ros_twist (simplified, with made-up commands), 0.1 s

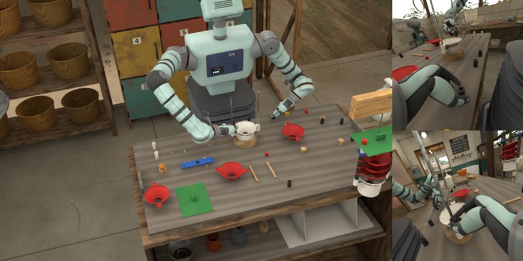R 407 -66 122, -76 44 -47, 50 87 0, 4, tips 13 27 104, 13 51 105, 5 37 56. L 289 183 44, -42 -41 -81, -70 71 0, 18, tips 13 -18 105, 13 -61 105, 5 -37 62. Base. Camera 1873 -493 1306, -78 14 -62, 24 97 -8

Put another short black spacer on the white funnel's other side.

right_twist: {linear: {x: 0.000, y: 0.000, z: 0.000}, angular: {x: 0.00, y: 0.00, z: 0.00}}
right_gripper: {position: 0.000}
right_thumb: {thumb_x: 0.000, thumb_y: 0.000, thumb_z: 0.000}
right_index: {index_x: 0.000, index_y: 0.000, index_z: 0.000}
right_middle: {middle_x: 0.000, middle_y: 0.000, middle_z: 0.000}
left_twist: {linear: {x: 0.000, y: 0.000, z: 0.000}, angular: {x: 0.00, y: 0.00, z: 0.00}}
left_gripper: {position: 0.015}
left_thumb: {thumb_x: -0.001, thumb_y: -0.030, thumb_z: 0.000}
left_index: {index_x: 0.000, index_y: 0.022, index_z: 0.000}
left_middle: {middle_x: 0.000, middle_y: 0.000, middle_z: 0.000}
cmd_vel: {linear: {x: 0.000, y: 0.000}, angular: {z: 0.00}}
